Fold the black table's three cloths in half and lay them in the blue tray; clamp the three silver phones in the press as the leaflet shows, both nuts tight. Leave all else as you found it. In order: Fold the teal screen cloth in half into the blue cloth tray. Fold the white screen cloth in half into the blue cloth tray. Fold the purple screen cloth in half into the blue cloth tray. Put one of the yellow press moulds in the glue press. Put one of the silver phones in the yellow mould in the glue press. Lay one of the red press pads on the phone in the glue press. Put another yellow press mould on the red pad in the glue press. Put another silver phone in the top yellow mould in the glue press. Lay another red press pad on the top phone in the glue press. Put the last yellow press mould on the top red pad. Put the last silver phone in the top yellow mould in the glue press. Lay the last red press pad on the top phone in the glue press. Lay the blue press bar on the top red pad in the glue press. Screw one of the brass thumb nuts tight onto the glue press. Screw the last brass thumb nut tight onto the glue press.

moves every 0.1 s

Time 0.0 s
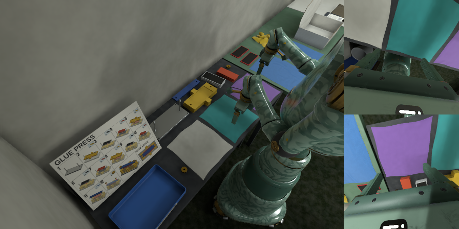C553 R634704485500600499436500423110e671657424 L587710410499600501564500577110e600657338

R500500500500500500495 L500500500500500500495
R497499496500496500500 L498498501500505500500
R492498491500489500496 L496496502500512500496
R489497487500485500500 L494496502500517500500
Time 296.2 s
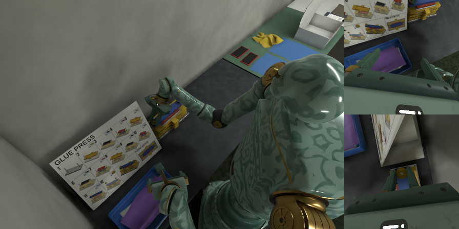C553 R478721406465587465430500571027e558695394 L495694325486578561597500522110e533688236

R500499501500515500500
R501499500500514500500
R501499500500514500500
R501499501500514500500
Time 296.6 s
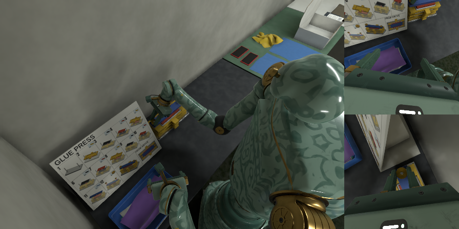C553 R478721406458587474447500585027e559696385 L495694325486578561597500522110e533688236

R501499501500514500500e506502488
R501499501500512500500e507503494
R501499500500507500500e506504501
Re507506513
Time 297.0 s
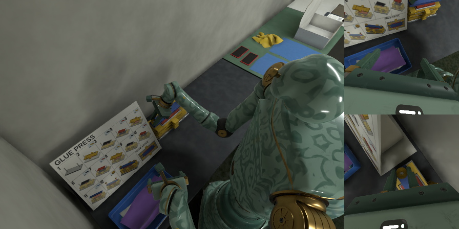C553 R478721406455587480461500592027e561697382 L495694325486578561597500522110e533688236

R501499500e510507522
Re510506526
R501499500500504500500e510505520
R501499501500513500500e508504501
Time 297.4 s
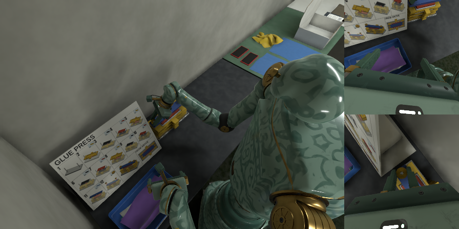C553 R478721407454587483466500594027e565700391 L495694325486578561597500522110e533688236

R501499501500517500500
R501499500500516500500
R501499500500515500500
R501499500500514500500e503500488
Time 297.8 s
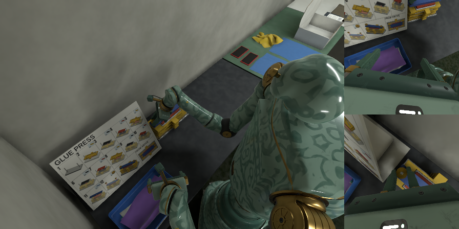C553 R478721407451587495491500600027e566700384 L495694325486578561597500522110e533688236

R501499500500514500500e504502496
R501499500500514500500e505502500
R501499500500514500500e504502502
R501499500500514500500e504502503
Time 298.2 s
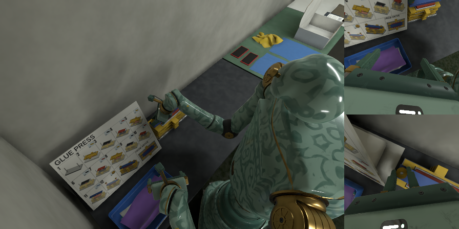C553 R478721407451587506513500599027e568701383 L495694325486578561597500522110e533688236

R501499500500514500500e503502504
R501499500500514500500e501501500
R501499500500514500500e500500497
R501499500500514500500e500499501
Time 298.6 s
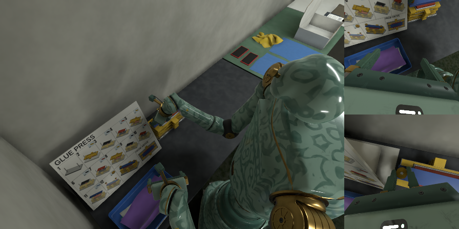C553 R478721407454587517534500594027e568701383 L495694325486578561597500522110e533688236

R501499500500514500500e499499501
R501499500500514500500
R501499500500514500500e496498495
R501499499500515500500e496499502
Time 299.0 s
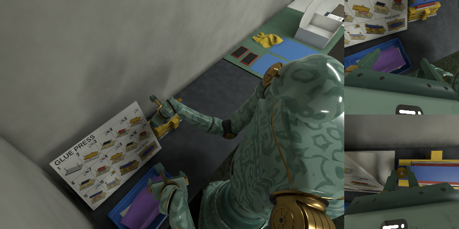C553 R478721408459587527554500584027e567701383 L495694325486578561597500522110e533688236

R501499499500511500500
R501499499500505500500e499500503
hold
hold
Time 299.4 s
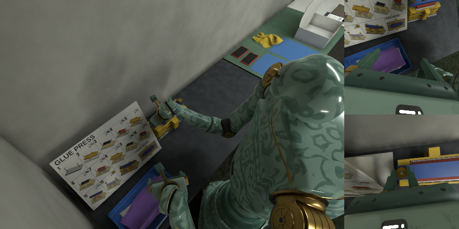C553 R478721408461587530560500580027e566700384 L495694325486578561597500522110e533688236

R501499499500499500513
hold
hold
hold
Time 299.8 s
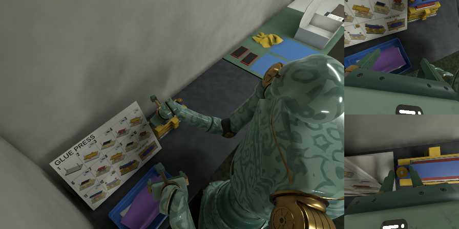C553 R478721407460587530560500580040e566700384 L495694325486578561597500522110e533688236

R500500501500499500500
R500499500500492500500
R500499500500484500500
R500500500500481500500
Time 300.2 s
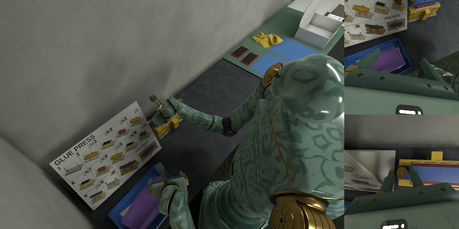C553 R478721407456587523546500589040e568701386 L495694325486578561597500522110e533688236

R500500499500481500500
R500499499500481500500
R500499500500481500500
R500500499500481500500
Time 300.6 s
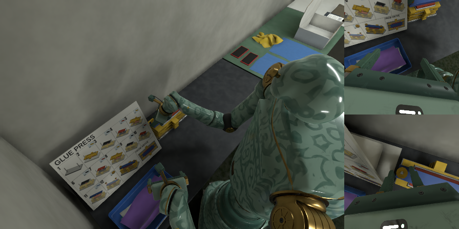C553 R478721407452587510518499598040e570702393 L495694325486578561597500522110e533688236

R501500499500481500500
R501499500499481500500e501499509
R500499500499481500500e498499499
R500499499500481500500e495498495
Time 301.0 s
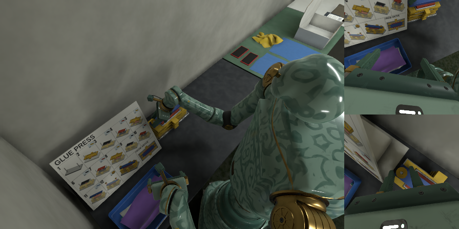C553 R478721407451587494489500599040e570702396 L495694325486578561597500522110e533688236

R500500499500481500500e494498496
R501500499500481500500e493497497
R501500499500481500500e492496499
R500499499500481500500e490495501
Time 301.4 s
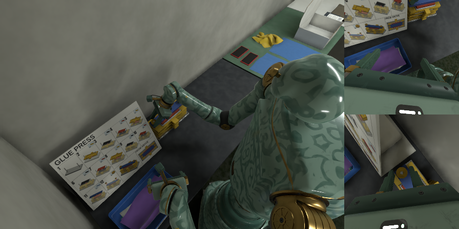C553 R478721407455587480460500592040e567700395 L495694325486578561597500522110e533688236

R501500499500481500500e489495502
R501499500500481500500e489494503
R501499500500481500500e488493504
R501499499500481500500e488492505
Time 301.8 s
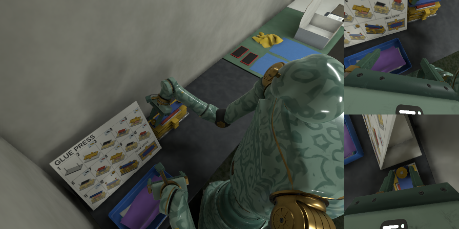C553 R478721406462587467435500576040e562698396 L495694325486578561597500522110e533688236

R501500499500481500500e488492505
R501500500501481500500e487491506
R501500500501481500500e487491507
R501499500500481500500e487490507
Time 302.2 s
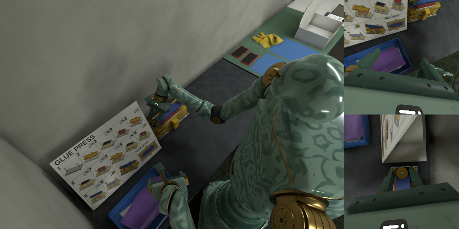C553 R479721406473587458416500554040e557694399 L495694325486578561597500522110e534688236

R501499500500482500500e487490507
R500499500500489500500
hold
hold
hold
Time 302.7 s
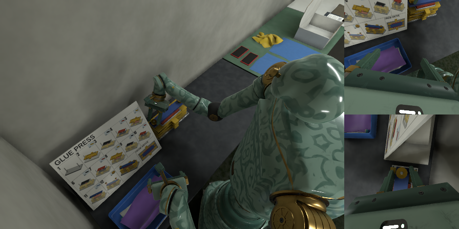C553 R479721406479587455409500542040e553691401 L495694325486578561597500522110e534688236

R501500500500500500476
hold
hold
hold
hold
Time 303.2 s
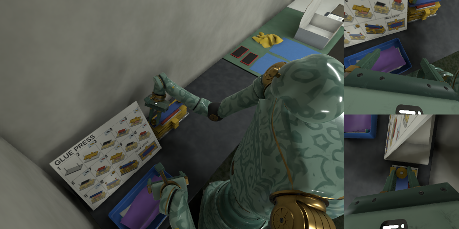C553 R479721406479587455409500542028e553691401 L495694325486578561597500522110e534688236

Re504501509
Re506501517
Re506501517
R500500500500504500500
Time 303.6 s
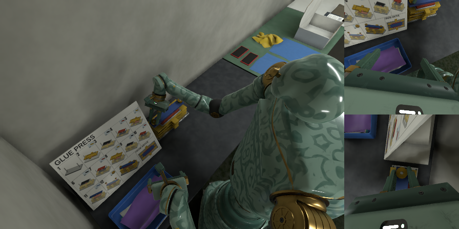C553 R479721406479587455410500543028e555692406 L495694325486578561597500522110e534688236

R500500500501509500500
R500500500501512500500
R500500500500513500500
R500500500499513500500
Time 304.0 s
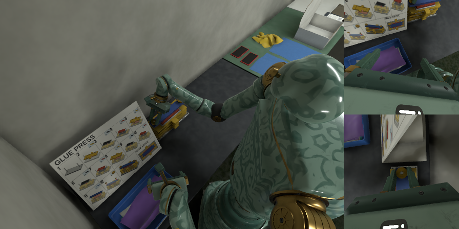C553 R479721406472587459418500557028e557694402 L495694325486578561597500522110e533688236

R500500500500513500500
R500500500500513500500
R500499500500512500500
R500499500500512500500
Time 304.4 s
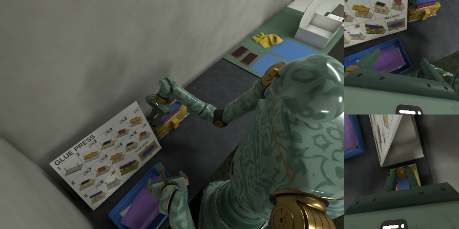C553 R478721406464587466432500573027e559696396 L495694325486578561597500522110e533688236

R500499500500513500500
R500499500500513500500
R500499500500513500500
R500499500500513500500
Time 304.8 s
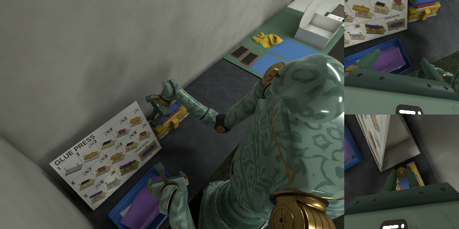C553 R478721406458587474448500585027e561697388 L495694325486578561597500522110e533688236

R500499500500513500500
R500499500500512500500
R500499500500509500500
Re503502499
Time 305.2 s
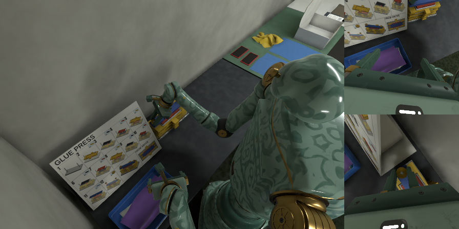C553 R478721407454587481462500592027e561697382 L495694325486578561597500522110e533688236

Re506504510
R500499500500501500500e507505514
R500499500500507500500e506503503
R500499500500514500500e506502492
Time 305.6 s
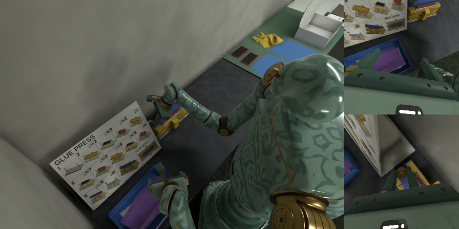C553 R478721407453587485469500595027e564699385 L495694325486578561597500522110e533688236

R500499500500515500500e507503493
R500499500500514500500e507504497
R501499500500513500500e507503499
R501499500500513501500e506503500
